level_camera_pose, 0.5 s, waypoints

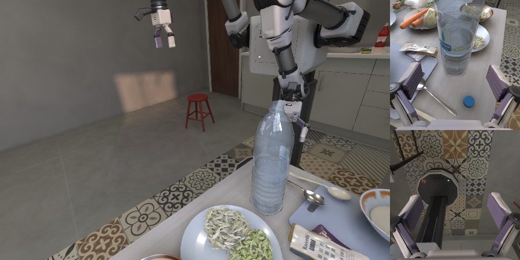R -130 41 859, 0 100 0, -62 0 79, 96. L 229 292 473, -49 37 -79, -85 0 53, 96. Camera 469, -4 46 89, 100 9 0
R467510465500600500438500579096 L557573368451537421415500553096

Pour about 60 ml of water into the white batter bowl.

L554575363450533420415500553096
